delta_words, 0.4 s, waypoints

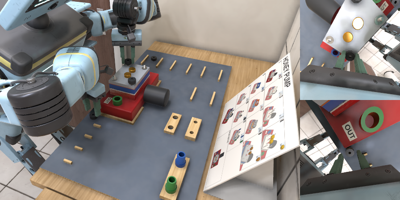R -199 577 667, 0 100 0, 80 0 -59, 42. L -82 484 866, 0 100 0, -100 0 -4, 27. Base. Camera 626, 1 62 78, 100 -1 0

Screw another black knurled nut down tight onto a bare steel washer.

R right 0 L left 1 ccw 10 open 15 B500500500
